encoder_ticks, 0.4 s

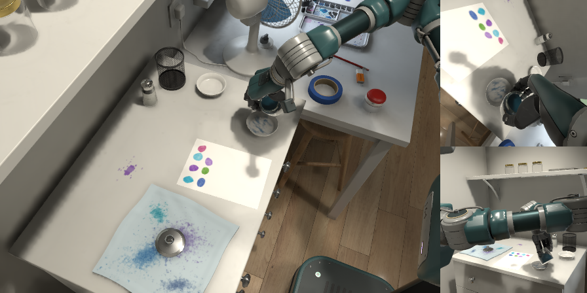R joints 104 63 -107 120 -110 81 -137, 467 -246 83, -27 -32 -91, 94 14 -32, 52, tips 15 12 124, 21 77 125, 4 81 126, -12 78 121, -27 75 109. Torso joints 658. Camera 373 377 816, 19 -52 -84, -92 -38 3
3234,2770,835,3415,801,2966,484,52,15,12,124,21,77,125,4,81,126,-12,78,121,-27,75,109,658

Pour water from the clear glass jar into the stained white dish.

3234,2770,836,3415,802,2967,484,37,14,38,119,20,66,123,4,68,123,-13,75,121,-27,75,109,658
